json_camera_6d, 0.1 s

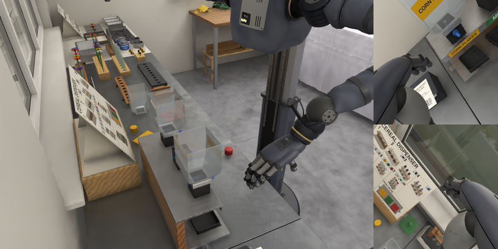R -260 -522 1185, 5 83 56, -74 41 -54, 96, tips 15 -25 115, 21 119 116, 4 120 117, -12 120 113, -28 117 92. L 234 141 802, 4 83 56, 96 -19 20, 96, tips 15 23 117, 22 -117 118, 4 -118 118, -12 -118 115, -28 -115 95. Base. Camera 819, -5 -83 -56
{"right": {"position": [-0.260, -0.522, 1.185], "rotation": [0.674, 0.385, -0.630, -0.737, 0.406, -0.540], "gripper": 0.096, "thumb": [0.015, -0.025, 0.115], "index": [0.021, 0.119, 0.116], "middle": [0.004, 0.120, 0.117], "ring": [-0.012, 0.120, 0.113], "little": [-0.028, 0.117, 0.092]}, "left": {"position": [0.234, 0.141, 0.802], "rotation": [-0.270, -0.529, 0.805, 0.962, -0.187, 0.200], "gripper": 0.096, "thumb": [0.015, 0.023, 0.117], "index": [0.022, -0.117, 0.118], "middle": [0.004, -0.118, 0.118], "ring": [-0.012, -0.118, 0.115], "little": [-0.028, -0.115, 0.095]}, "base": [0.000, 0.000, 0.000]}

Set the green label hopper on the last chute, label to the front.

{"right": {"position": [-0.260, -0.515, 1.191], "rotation": [0.667, 0.389, -0.636, -0.744, 0.402, -0.534], "gripper": 0.096, "thumb": [0.015, -0.026, 0.115], "index": [0.021, 0.119, 0.115], "middle": [0.003, 0.120, 0.117], "ring": [-0.012, 0.121, 0.114], "little": [-0.028, 0.117, 0.092]}, "left": {"position": [0.234, 0.141, 0.803], "rotation": [-0.270, -0.529, 0.805, 0.962, -0.187, 0.200], "gripper": 0.096, "thumb": [0.015, 0.023, 0.117], "index": [0.022, -0.117, 0.118], "middle": [0.004, -0.118, 0.118], "ring": [-0.012, -0.118, 0.115], "little": [-0.028, -0.115, 0.095]}, "base": [0.000, 0.000, 0.000]}
